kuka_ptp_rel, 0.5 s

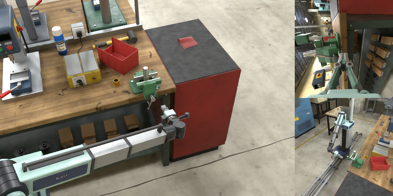R joints -16 73 162 184 79 -71 -13, 793 427 27, 1 96 -26, -1 -26 -96, 0. Torso joints 715. Base. Camera 389 -721 1315, 19 69 -70, 95 -30 -4

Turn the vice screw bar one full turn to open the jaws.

PTP_REL {A1 -3.61, A2 2.95, A3 0.3, A4 -0.1, A5 -0.47, A6 2.87, A7 3.82}
GRIP(0.3)
